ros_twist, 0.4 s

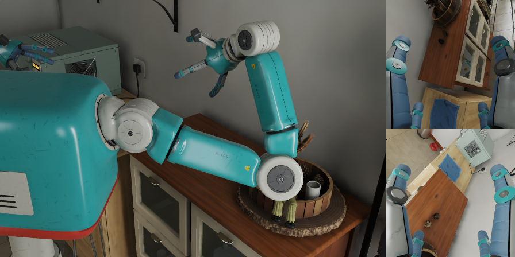R 237 -397 421, 60 58 -54, 72 -69 7, 126, tips 0 -73 123, 72 0 123, 0 72 123, -72 0 123. L 354 78 342, 0 -84 -54, -100 2 -2, 126, tips 0 73 123, 73 0 123, 0 -73 123, -73 0 123. Camera -784 -480 799, 88 9 -47, 10 -99 1

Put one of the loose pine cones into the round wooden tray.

right_twist: {linear: {x: 0.000, y: 0.002, z: 0.092}, angular: {x: 0.00, y: 0.00, z: 0.00}}
right_gripper: {position: 0.126}
right_thumb: {thumb_x: 0.000, thumb_y: 0.000, thumb_z: 0.000}
right_index: {index_x: 0.000, index_y: 0.000, index_z: 0.000}
right_middle: {middle_x: 0.000, middle_y: 0.000, middle_z: 0.000}
right_ring: {ring_x: 0.000, ring_y: 0.000, ring_z: 0.000}
left_twist: {linear: {x: 0.001, y: -0.002, z: 0.090}, angular: {x: 0.00, y: 0.00, z: 0.00}}
left_gripper: {position: 0.126}
left_thumb: {thumb_x: 0.000, thumb_y: 0.000, thumb_z: 0.000}
left_index: {index_x: 0.000, index_y: 0.000, index_z: 0.000}
left_middle: {middle_x: 0.000, middle_y: 0.000, middle_z: 0.000}
left_ring: {ring_x: 0.000, ring_y: 0.000, ring_z: 0.000}
